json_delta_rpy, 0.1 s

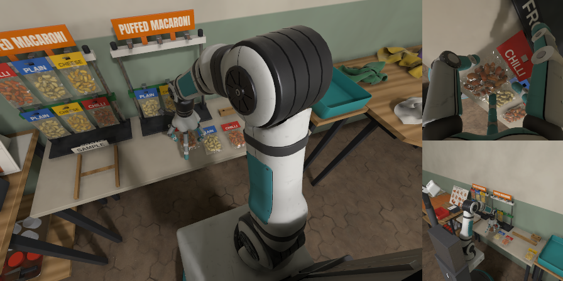R 520 87 57, 7 1 -100, 0 -100 -1, 84, tips 0 -50 146, 98 -32 141, 29 40 146, -29 40 147, -101 -33 139. Base. Camera 12 162 680, 57 -20 -79, -33 -94 0

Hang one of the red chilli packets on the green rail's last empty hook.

{"arm": {"position": {"x": 3.6, "y": -7.4, "z": 6.1}, "rotation": {"roll": 0.5, "pitch": -3.9, "yaw": -0.5}, "grip": 0.43, "ring": {"ring_x": 0.4, "ring_y": -1.1, "ring_z": 0.2}}}
